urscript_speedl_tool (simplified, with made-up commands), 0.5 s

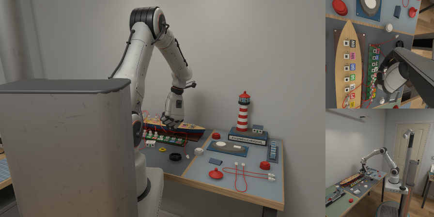R 7 430 1151, -51 69 51, 23 68 -70, 0, tips 25 54 154, 26 78 156, 10 64 89, -14 61 80, -31 59 73. Base. Camera 534, -1 29 96, 100 2 0

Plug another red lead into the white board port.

speedl(in_tool([-0.018, 0.001, 0.048, -0.23, -0.18, 1.22]), a=5)
rq_move(255)
set_thumb([0.000, 0.000, 0.000])
set_index([0.000, 0.000, 0.000])
set_middle([0.000, 0.000, 0.000])
set_ring([0.000, 0.000, 0.000])
set_little([0.000, 0.000, 0.000])
set_base([0.000, 0.000, 0.000])
